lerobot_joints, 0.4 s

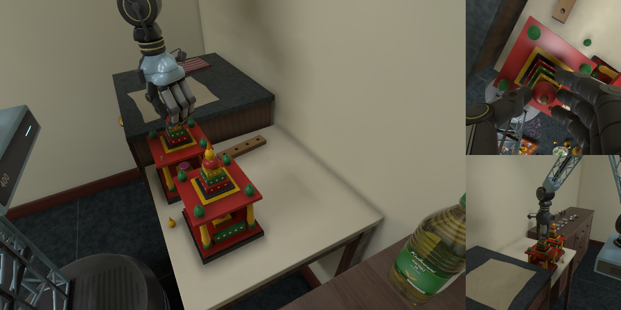R joints -50 23 -47 128 26 38 40, 541 78 1008, 1 -1 -100, 56 -83 1, 34, tips 0 -28 176, 30 24 177, 0 30 178, -30 24 177. Torso joints 533. Base. Camera 504 -579 1364, 24 74 -63, 93 -36 -7
{"j1.pos": -49.9, "j2.pos": 23.1, "j3.pos": -46.7, "j4.pos": 128.2, "j5.pos": 26.5, "j6.pos": 38.1, "j7.pos": 40.4, "grip.pos": 22, "thumb_x.pos": 0.0, "thumb_y.pos": -27.7, "thumb_z.pos": 175.6, "index_x.pos": 30.3, "index_y.pos": 24.0, "index_z.pos": 177.2, "middle_x.pos": 0.0, "middle_y.pos": 29.5, "middle_z.pos": 178.1, "ring_x.pos": -30.3, "ring_y.pos": 23.8, "ring_z.pos": 177.2, "t1.pos": 533.2, "forward.pos": 0.0, "left.pos": 0.0, "turn_left.pos": 0.0}

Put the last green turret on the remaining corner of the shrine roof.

{"j1.pos": -50.6, "j2.pos": 22.4, "j3.pos": -47.4, "j4.pos": 128.0, "j5.pos": 25.5, "j6.pos": 38.8, "j7.pos": 41.3, "grip.pos": 36, "thumb_x.pos": 0.0, "thumb_y.pos": -39.3, "thumb_z.pos": 175.6, "index_x.pos": 30.3, "index_y.pos": 37.1, "index_z.pos": 178.2, "middle_x.pos": 0.0, "middle_y.pos": 39.2, "middle_z.pos": 178.2, "ring_x.pos": -30.3, "ring_y.pos": 36.9, "ring_z.pos": 178.2, "t1.pos": 533.3, "forward.pos": 0.1, "left.pos": 0.0, "turn_left.pos": 0.0}
